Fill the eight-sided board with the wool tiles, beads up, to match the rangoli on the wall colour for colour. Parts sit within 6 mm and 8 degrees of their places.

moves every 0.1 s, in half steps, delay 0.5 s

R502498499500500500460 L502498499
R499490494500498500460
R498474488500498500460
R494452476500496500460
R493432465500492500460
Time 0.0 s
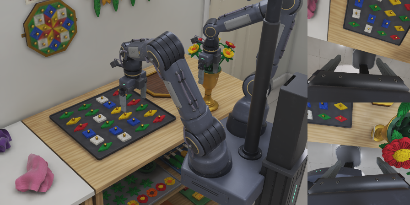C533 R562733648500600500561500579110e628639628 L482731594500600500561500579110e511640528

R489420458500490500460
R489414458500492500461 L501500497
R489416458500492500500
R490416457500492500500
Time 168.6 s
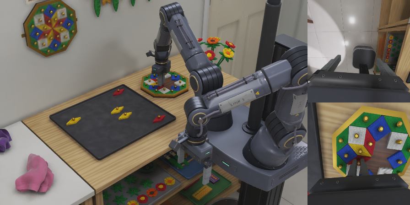C533 R512792730499600500559501581011e522673681 L533731496500600500441500581110e604640504

hold
hold
hold
hold
R501486497
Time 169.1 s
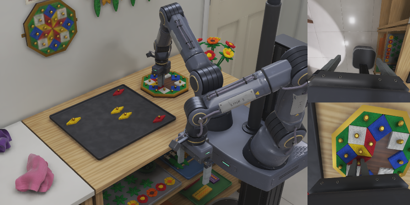C533 R512792730499600500559501581015e522673682 L533731496500600500441500581110e604640504

R498464496
R482448480500504500500
R456448453500510500500
R432462430500520500500
R422476419500528500500
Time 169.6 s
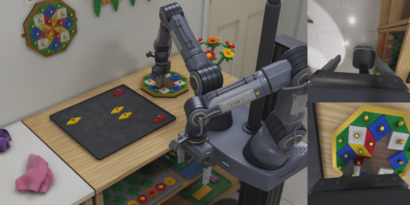C533 R512792730499600499559501581031e522673681 L533731496500600500441500581110e604640504

R419488414500536500500
R420494416500536500500
R419498414500538500500
R420498416500536500500
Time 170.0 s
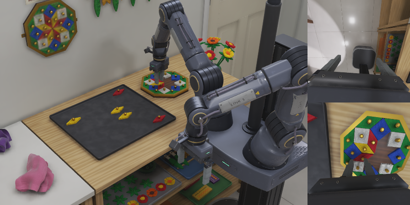C533 R504782722499600500564501577031e519664673 L533731496500600500441500581110e604640504

R418498412498538501500
R419498414498538501500
R420504416500538500500
R421514418500536500500
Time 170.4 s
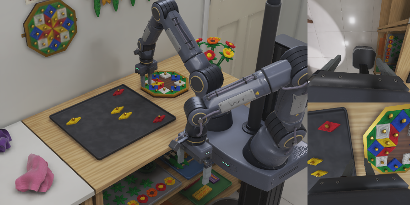C533 R486781705500600500582500558031e511661662 L533731496500600500441500581110e604640504

R434528429500532500500
R452544449500526500500
R473548471500518500500
R489542488
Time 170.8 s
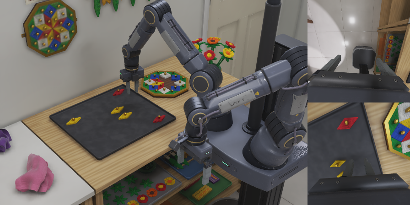C533 R469781688500600500594500534031e503661652 L533731496500600500441500581110e604640504

R500526496
hold
hold
hold
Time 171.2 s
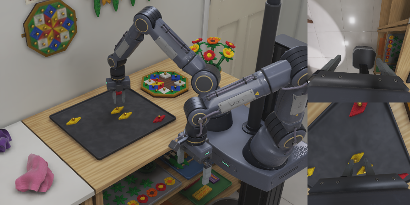C533 R458788677500600500599500517031e493668646 L533731496500600500441500581110e604640504

R503498501
hold
R504498503
hold
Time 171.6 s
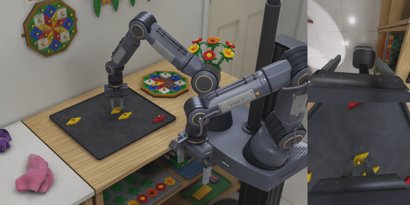C533 R457793676500600500599500515031e492670646 L533731496500600500441500581110e604640504

hold
hold
R502500499500500500477
hold
R500500500
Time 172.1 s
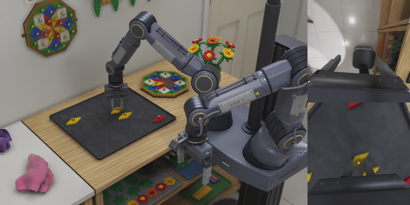C533 R457793676500600500599500515031e492670647 L533731496500600500441500581110e604640504

hold
hold
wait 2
R504498498500500500496
hold
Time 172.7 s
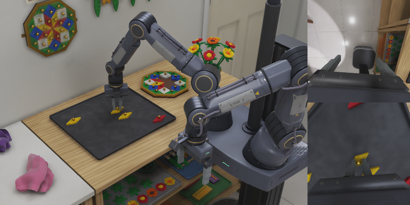C533 R457793676500600500599500515012e491671647 L533731496500600500441500581110e604640504

R503494501
R503476501
R507456505499498503500
R524440519499484503500
R546436539500470500500
R565450556500462500500
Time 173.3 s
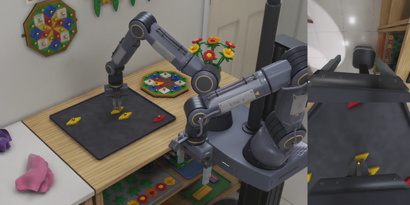C533 R457793676500600500599500515011e491670647 L533731496500600500441500581110e604640504

R578470564500460500500
R584486571500460500500
R583494573502460499500
R585498572502460499500
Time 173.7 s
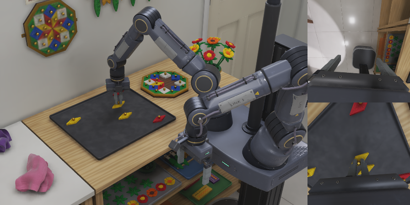C533 R461782680499600500597501526011e499662648 L533731496500600500441500581110e604640504

R584498571500460500500
R585498572500460500500
R583500573500460500500
R583500573500460500500
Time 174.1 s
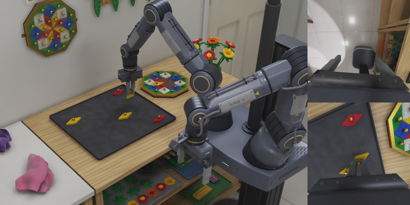C533 R478779694499600500586501552011e508659656 L533731496500600500441500581110e604640504

R586500574500460500500
R585500572500460500500
R583502569502460499500e544516544
R575508562503460501500e542518543
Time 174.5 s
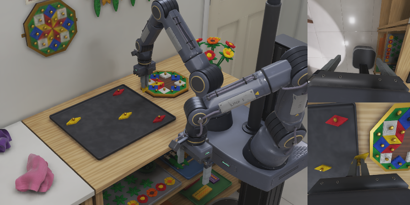C533 R495779709500600500568501573011e516659664 L533731496500600500441500581110e604640504

R560512552501462502500
R538520532500476500500
R520526516
R506522503
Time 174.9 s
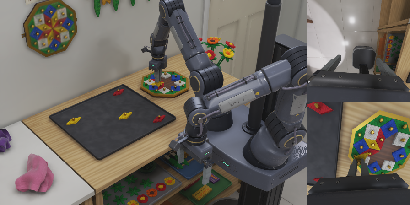C533 R514780725500600500541500591011e524662673 L533731496500600500441500581110e604640504

R504514498
R502506499
hold
hold
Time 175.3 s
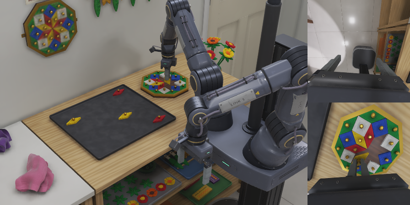C533 R521784731500600500528500596011e528666680 L533731496500600500441500581110e604640504

hold
hold
hold
R501498497
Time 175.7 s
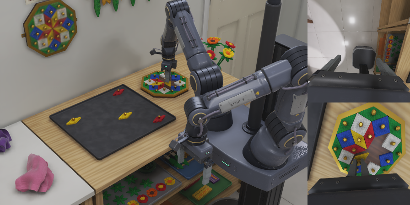C533 R521786731500600500528500596011e528668681 L533731496500600500441500581110e604640504

hold
R503498496
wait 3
R500508500500498500500
R500520500
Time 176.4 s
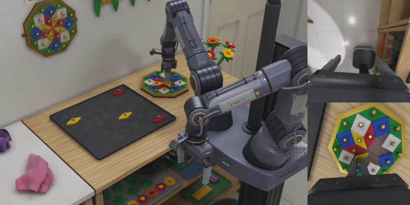C533 R521786731500600500528500596011e528668681 L533731496500600500441500581110e604640504

R502526499
R502520499
R502512495
R501508493
R501508493
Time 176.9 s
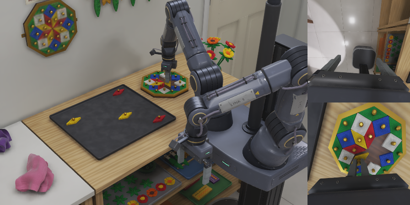C533 R521787731500600500527500596011e528669681 L533731496500600500441500581110e604640504

R503508496
hold
hold
R502500499500500500520
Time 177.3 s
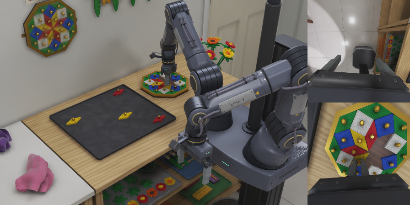C533 R521791730500600500527500596011e527671683 L533731496500600500441500581110e604640504

hold
hold
hold
hold
hold
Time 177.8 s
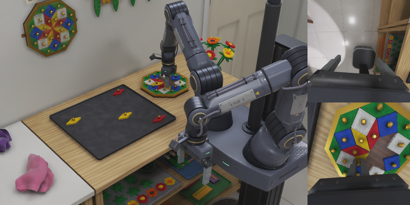C533 R521792730500600500527500596011e527671683 L533731496500600500441500581110e604640504

R502494499
R499476498
R494458497
R466448491
R436452487501502502500
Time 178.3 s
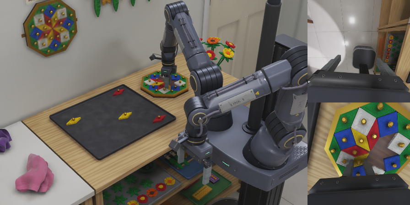C533 R521792730500600500527500596031e527671683 L533731496500600500441500581110e604640504

R411466482501504502500
R404480479500506500500
R397490478
R397494478500506500500
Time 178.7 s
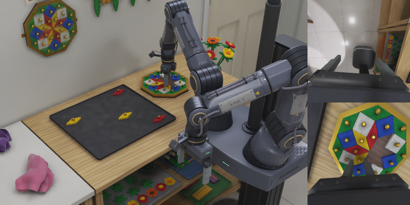C533 R518786729500600500527500596031e526667679 L533731496500600500441500581110e604640504

R395498478500506500500
R396500477500506500500
R396502477500504500500
R399504478500504500500
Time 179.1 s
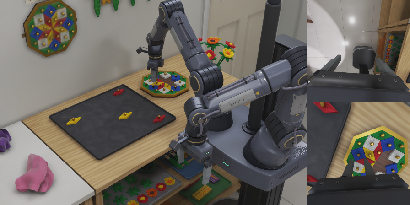C533 R498781726500600500530500595031e519666674 L533731496500600500441500581110e604640504

R404514479499506503500
R410524481499506503500
R436538487
R459546491500502500500
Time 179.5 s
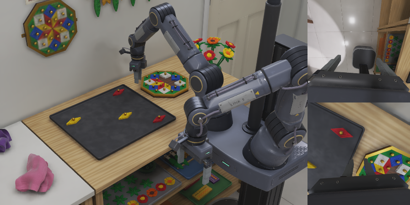C533 R476781721500600500534500594031e509671671 L533731496500600500441500581110e604640504

R485542497
R496530497
R502514499
R504504500
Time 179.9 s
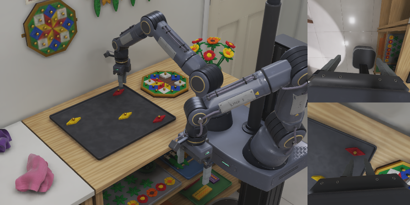C533 R457787718500600499537501593031e500681670 L533731496500600500441500581110e604640504

hold
hold
R502496499501500502477
hold
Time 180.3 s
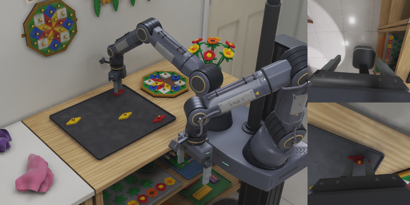C533 R455793717500600499538500593031e497687671 L533731496500600500441500581110e604640504

R502498499
hold
hold
hold
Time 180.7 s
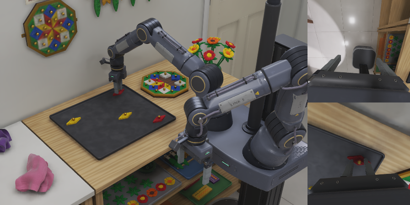C533 R456793717500600500538500593030e498687671 L533731496500600500441500581110e604640504

R503496501500500500496
R503482501500500500504
R505464502500502500500
R516446509500516500500
R531438520500530500500
R552446533500538500500
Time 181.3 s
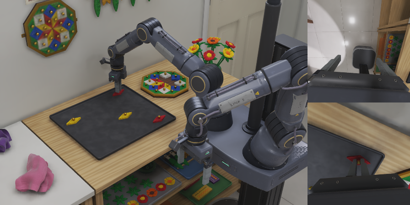C533 R456793717499600500538500593011e498686671 L533731496500600500441500581110e604640504

R567462539500540500500
R579478541500538500500
R584488541500538500500
R586494537500538500500
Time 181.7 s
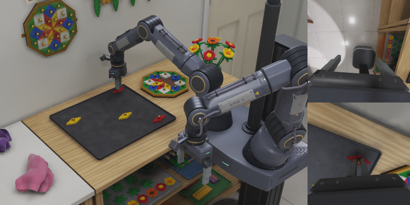C533 R459784719500600500547500588011e500680670 L533731496500600500441500581110e604640504

R587498535500540500500
R590498531500540500500
R591498526500540500500
R591498521500538500500
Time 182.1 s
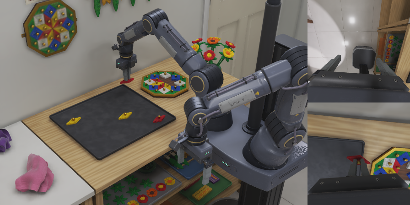C533 R473778727499600500570500572011e506675672 L533731496500600500441500581110e604640504

R592498518500538500500
R593500511500538500500
R591500508500538500500
R590500506500540500500
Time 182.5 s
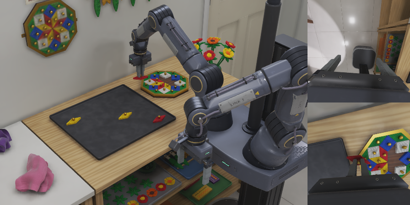C533 R489778733500600500585500552011e512672675 L533731496500600500441500581110e604640504

R588504502500540500500
R574510498500538500500
R557514496500534500500
R538520498500524500500
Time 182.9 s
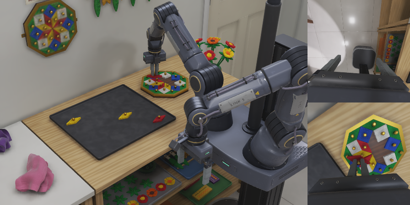C533 R508779736500600500596500527011e518669676 L533731496500600500441500581110e604640504

R517524498
R504520498
R502512499
R502506499500500500500
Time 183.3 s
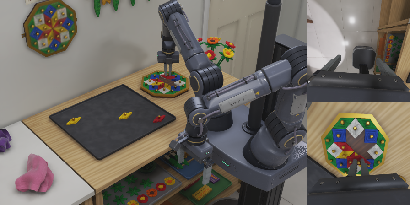C533 R525781736500600501600500497011e521669678 L533731496500600500441500581110e604640504

hold
hold
hold
R502510499
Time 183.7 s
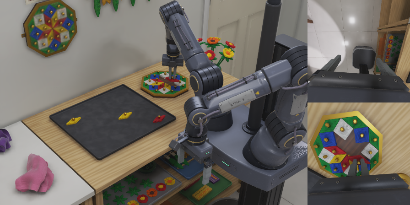C533 R527785736500600500600500492011e522671680 L533731496500600500441500581110e604640504

R502522499
R502526499
R502520499
R504514498500500500500
R504508495
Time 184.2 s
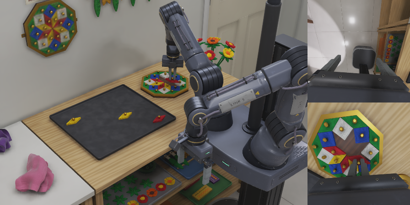C533 R527786736500600500600500492011e521672681 L533731496500600500441500581110e604640504

R504508495
R503508496
hold
R502500499
